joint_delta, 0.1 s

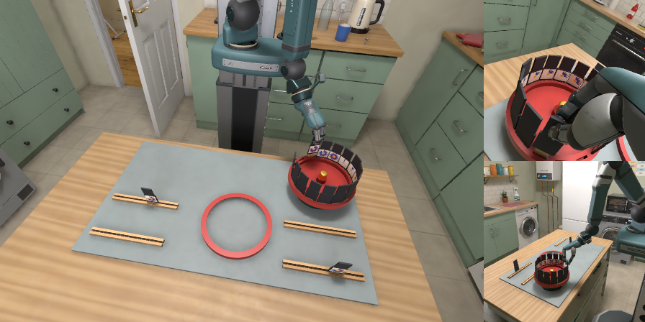R joints -41 33 141 -37 28, 368 309 978, -7 32 -94, 95 32 5, 0, tips 15 39 124, 21 53 126, 4 55 125. Torso joints 764. Base. Camera 1002 129 1479, -69 -7 -72, -15 99 5

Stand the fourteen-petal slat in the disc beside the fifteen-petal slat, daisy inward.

R500510498491500500t501511496i499493497m500497499 B500500500
